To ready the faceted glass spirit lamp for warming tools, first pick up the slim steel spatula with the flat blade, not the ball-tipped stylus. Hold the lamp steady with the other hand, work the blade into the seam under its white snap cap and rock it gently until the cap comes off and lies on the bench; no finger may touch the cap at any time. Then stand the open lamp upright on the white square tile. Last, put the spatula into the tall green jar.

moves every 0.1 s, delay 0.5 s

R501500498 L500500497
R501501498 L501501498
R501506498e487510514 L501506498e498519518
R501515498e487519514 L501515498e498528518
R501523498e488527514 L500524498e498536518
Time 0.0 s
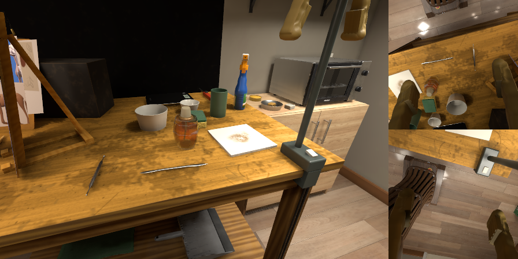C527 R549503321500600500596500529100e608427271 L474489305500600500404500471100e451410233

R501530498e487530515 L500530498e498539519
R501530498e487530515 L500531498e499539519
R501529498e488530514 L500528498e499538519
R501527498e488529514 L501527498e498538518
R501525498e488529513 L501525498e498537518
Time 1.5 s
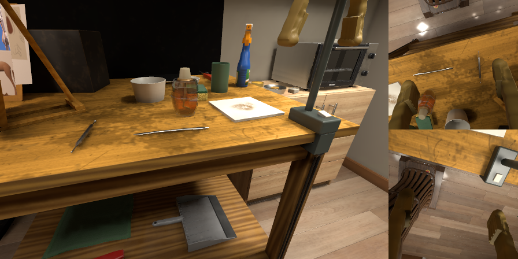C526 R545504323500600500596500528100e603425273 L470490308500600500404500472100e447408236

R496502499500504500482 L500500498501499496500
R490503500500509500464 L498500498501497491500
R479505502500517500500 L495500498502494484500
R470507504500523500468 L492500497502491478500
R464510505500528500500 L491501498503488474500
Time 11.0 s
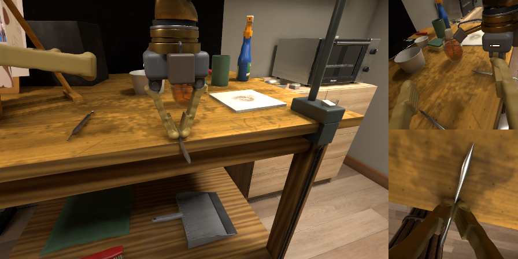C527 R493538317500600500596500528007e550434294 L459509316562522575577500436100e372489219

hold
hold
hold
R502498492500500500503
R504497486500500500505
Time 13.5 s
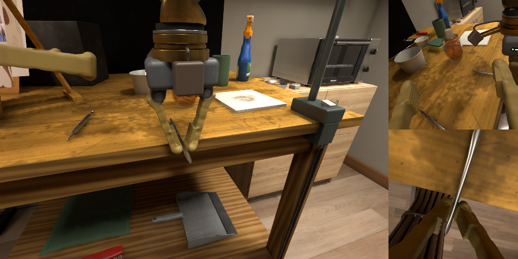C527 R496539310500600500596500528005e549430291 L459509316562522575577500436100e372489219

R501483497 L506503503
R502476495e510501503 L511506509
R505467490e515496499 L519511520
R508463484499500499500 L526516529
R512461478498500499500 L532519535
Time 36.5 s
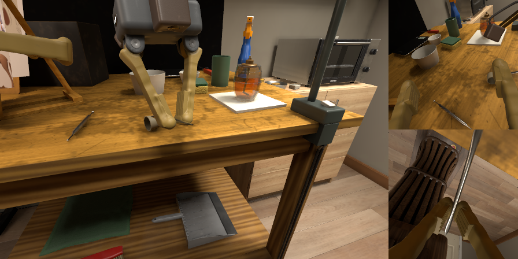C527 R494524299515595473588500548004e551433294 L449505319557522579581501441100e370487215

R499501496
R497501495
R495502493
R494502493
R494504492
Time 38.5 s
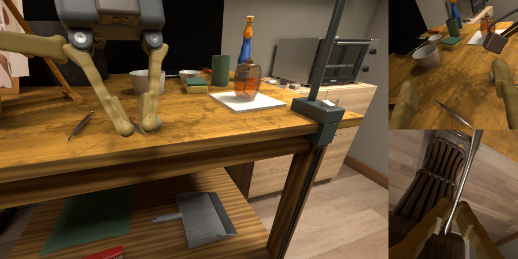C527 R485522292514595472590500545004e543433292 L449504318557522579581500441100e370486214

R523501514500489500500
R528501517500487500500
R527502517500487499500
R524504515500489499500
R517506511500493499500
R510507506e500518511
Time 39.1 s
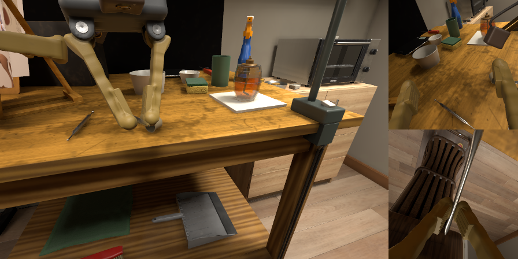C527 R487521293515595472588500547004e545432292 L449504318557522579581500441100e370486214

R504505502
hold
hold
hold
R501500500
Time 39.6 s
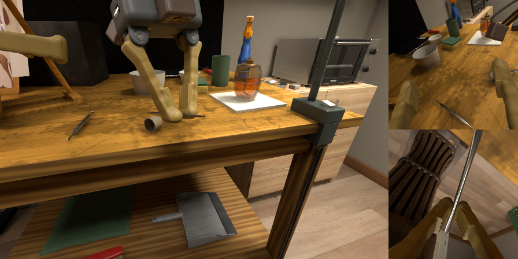C527 R497523300520595474579500561004e551433294 L449504318557522579581500441100e370486214

R501501501
R501502501
R500502500
hold
R500501498
R499500496
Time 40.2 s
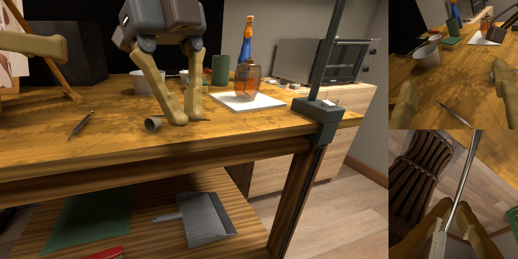C527 R498524301521594474579500562004e552434295 L449504318557522579581500441100e370486214

R498500493
R496501490
R495502489
R495503489
R496504490
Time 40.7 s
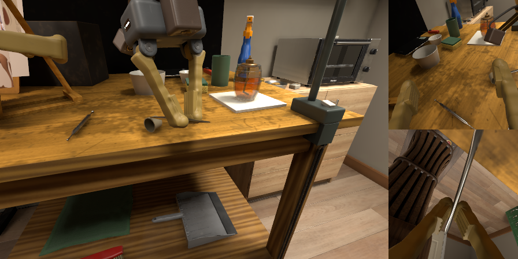C527 R498525302520595475579500562004e551435295 L449504318557522579581500441100e370486214

R496505491
R496505491
R496505491
R496504491
R495501489
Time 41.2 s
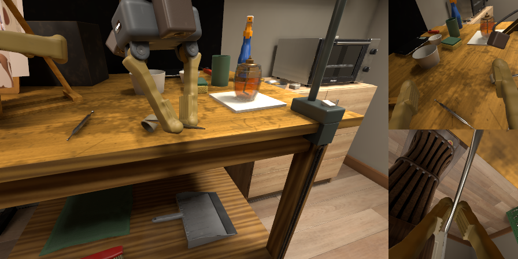C527 R496526299520595475579500562004e550435294 L449504318557522579581500441100e370486214

R494498487
R496491488
R499485490
R501480492
R501480492
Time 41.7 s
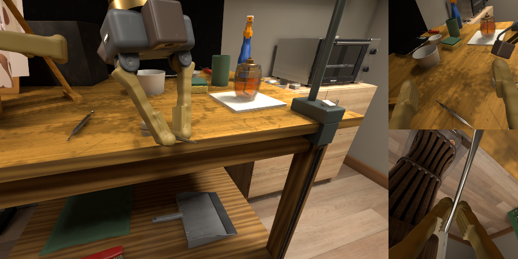C527 R494528296521594474579500562004e547435294 L449504318557522579581500441100e370486214

R501485494
hold
hold
hold
hold
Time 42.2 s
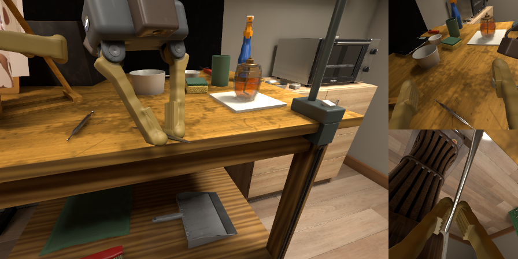C527 R493525292520595475579500562004e546432292 L449504318557522579581500441100e370486214

R501494501
R502487505e502509507
R504476512501499501500
R506468519502497500500
R509462528505491500500
R511460535508484499500
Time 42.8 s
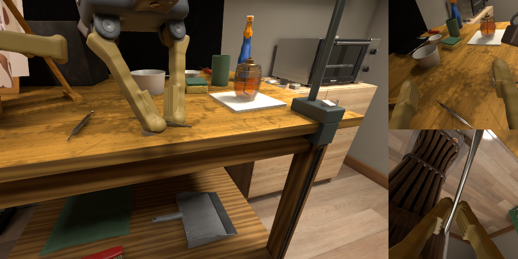C527 R493521291520594474579500562004e547430291 L449504318557522579581500441100e370486214

R512460543512477498500
R514461548515472496500e497498498
R514462552516469495500
R515463555515467494500
R515466557514467492500
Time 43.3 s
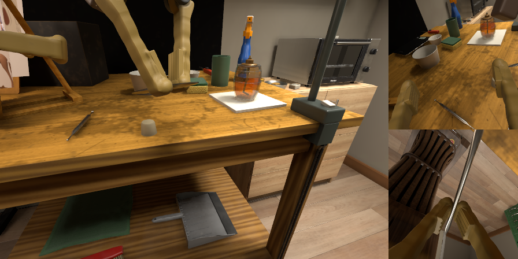C527 R495512297521595477576499565004e551428290 L449504318557522579581500441100e370486214

R516468558514467490500
R516471559514467488500e493508507
R517473561513468486500e493511509
R517476563512469484500e492515512
R517479564512470483500
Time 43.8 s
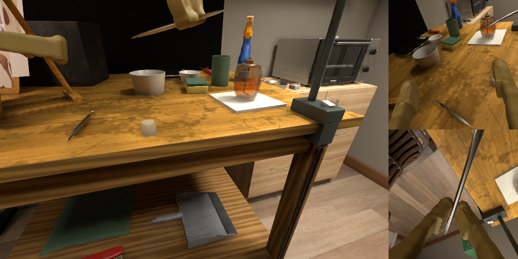C527 R500495318529596506545481587004e554423286 L449505318557522579581500441100e370486214

R517482564512470482500
R518484564511471480500
R518487565511472479500
R517490565511474478500e488527520
R517493565512475477500e488530522
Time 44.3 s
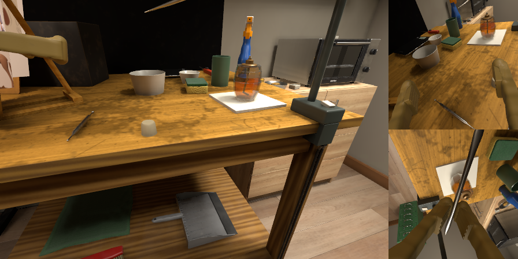C527 R507483344534586537497462592004e556422285 L449505318557522579581500441100e370486214

R518496565512477475500e486535524
R518499564512478474500
R517501563512480473500
R516503563513481473500
R516505562514482473500
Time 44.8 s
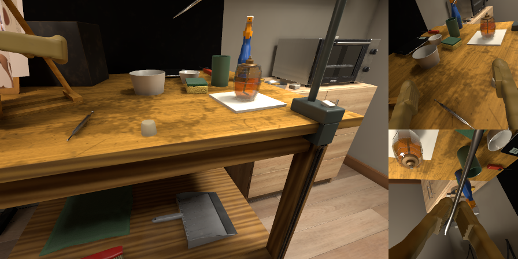C527 R514476372536568564450457575004e555425288 L449505318557522579581500441100e370486214

R516507560514484473500
R515508555513486474500
R512507542511489478500
R509506527509492484500
R505503511506495490500
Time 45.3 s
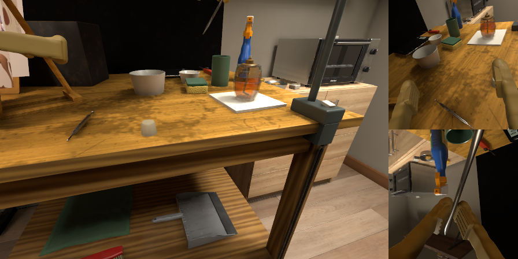C527 R521476400535543583417472549004e552434294 L449504318557522579581500442100e370486214

hold
hold
R501501491500499500500
hold
hold
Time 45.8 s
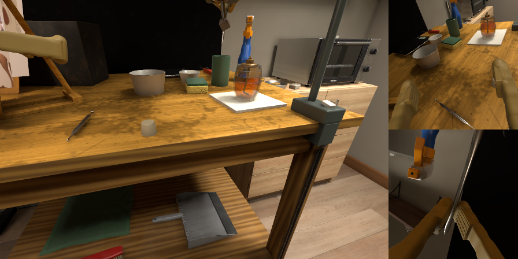C527 R527478424529517594405497530004e546451302 L449505318557522579581500442100e370486214

R501506491
R500513492
R499524492
R498532490
R499538487e489546507
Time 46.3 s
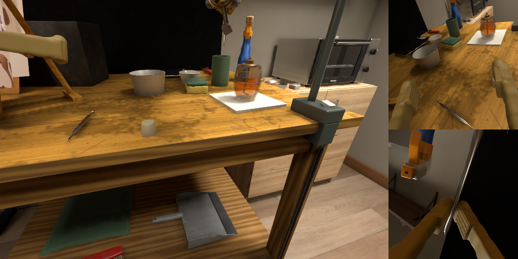C527 R527479426528514595404500528004e545455303 L449504318557522579581500441100e370486214

R499542484
R500544483
R501542483
R500534484
R500524486
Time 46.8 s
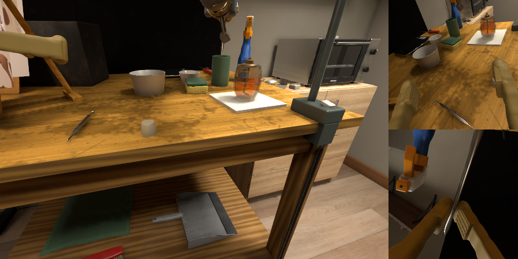C527 R526486427527514595404500528004e543459303 L449505318557522579581500441100e370486214

R501517488
R502511489
R502506490
hold
hold
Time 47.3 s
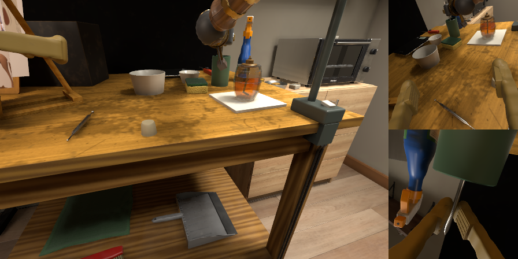C527 R525504424527514595404500528004e542467304 L449505318557522579581500441100e370486214

R503498492
hold
hold
R503498492500500500510
hold
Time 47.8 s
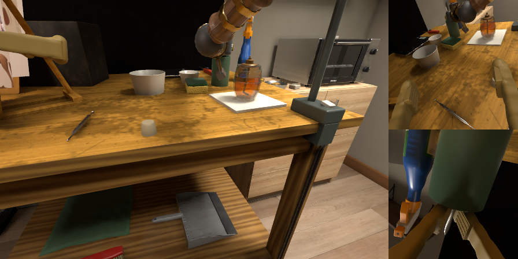C527 R525509423527514595404500528004e541469304 L449505318557522579581500441100e370486214

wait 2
R502498490500500500511
R501496488
R499492484500500500536
R496489476
R494487467500500500540
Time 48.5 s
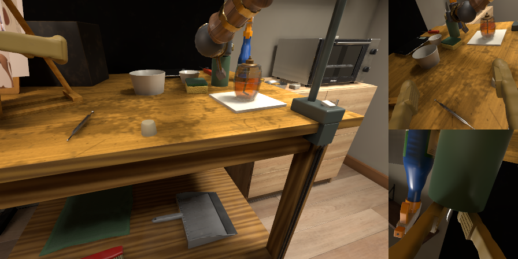C527 R525509423527514595404500528016e541469305 L449505318557522579581500441100e370486214

R492486459500500500540e500479496
R492485459500500500524e500482496
R492486464
R494490474
R497494485
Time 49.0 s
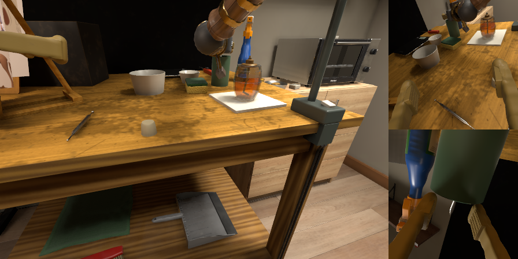C527 R524507420527513595404500528056e542464304 L449505318557522579581500441100e370486214

hold
hold
hold
hold
hold
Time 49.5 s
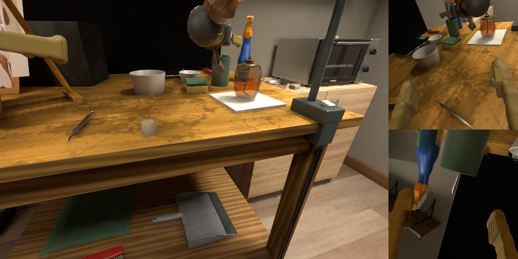C527 R520502406527513595404500527100e544449300 L449504318557522579581500441100e370486214

hold
hold
hold
hold
hold
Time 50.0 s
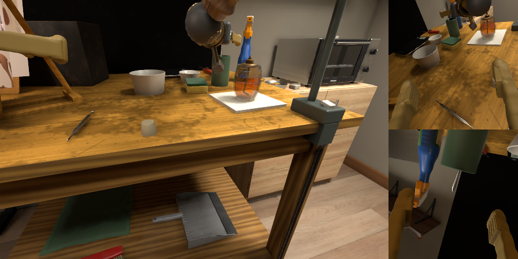C527 R520502405527513595404500527100e544448300 L449504318557522579581500441100e370486214

hold
hold
hold
hold
hold
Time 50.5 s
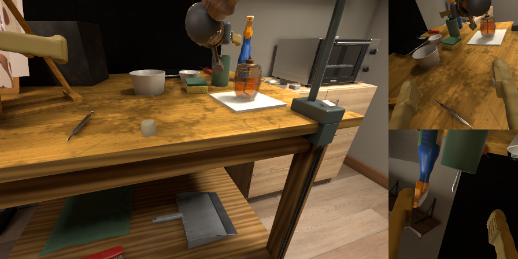C527 R520502405527513595404500527100e544448300 L449504318557522579581500441100e370486214

done
